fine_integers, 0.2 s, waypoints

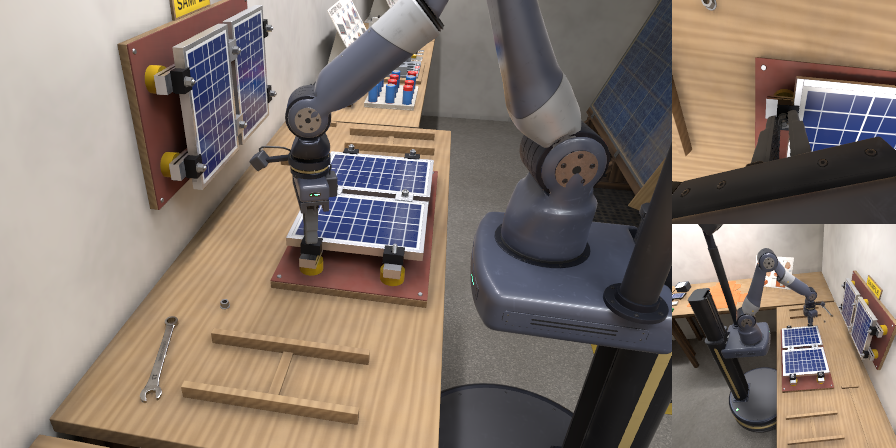R 467 93 96, 1 1 -100, 39 -92 0, 14. Base. Camera 258 873 604, 17 -84 -52, -98 -21 1
46718,9276,9589,-30748,-6253,-110,1368,0,0,0

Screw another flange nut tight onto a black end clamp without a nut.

46716,9277,9589,-29215,-11443,-101,2061,88,7,4
